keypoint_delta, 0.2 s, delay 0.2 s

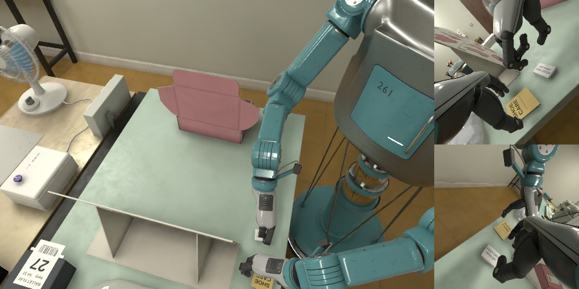R 112 786 339, 0 100 0, -10 0 -99, 27, tips 16 18 106, 16 76 107, 6 43 74. L 101 811 221, -1 100 0, 94 1 -35, 66, tips 15 -7 125, 21 -87 125, 4 -88 125. Base. Camera 850, -2 78 63, 100 3 0

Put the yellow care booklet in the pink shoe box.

R502557500499501501497501501t500500500i500500500m500500500 L500514500505500498496500501t500500500i500500500m500500500 B500500500
